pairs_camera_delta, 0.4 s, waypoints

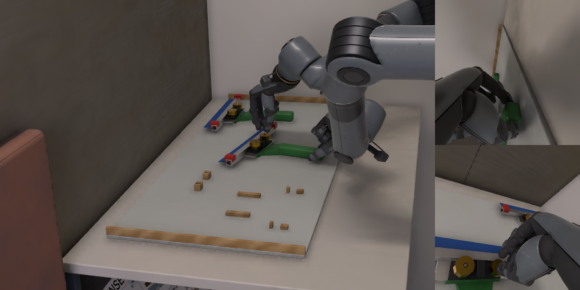R 111 -49 1744, 1 92 40, -54 -33 77, 5, tips 17 36 124, 24 57 125, 6 58 124, -13 40 67. L 227 16 1671, -58 58 57, -27 52 -81, 10, tips 14 -28 123, 25 -64 125, 6 -45 63, -14 -43 56. Camera 650, -5 -93 -36

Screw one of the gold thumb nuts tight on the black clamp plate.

R: position x=+1 y=+1 z=+0 rotation rx=-2.3 ry=-39.6 rz=-14.8 grip=+1 thumb thumb_x=+0 thumb_y=+0 thumb_z=+0 index index_x=+0 index_y=+0 index_z=-1 middle middle_x=+0 middle_y=-1 middle_z=+0 ring ring_x=+0 ring_y=+0 ring_z=+0 | L: position x=+0 y=+5 z=+1 rotation rx=-0.8 ry=+0.0 rz=-0.1 grip=-10 thumb thumb_x=+7 thumb_y=-28 thumb_z=-10 index index_x=-2 index_y=+29 index_z=-13 middle middle_x=+0 middle_y=+0 middle_z=+0 ring ring_x=+0 ring_y=+0 ring_z=+0
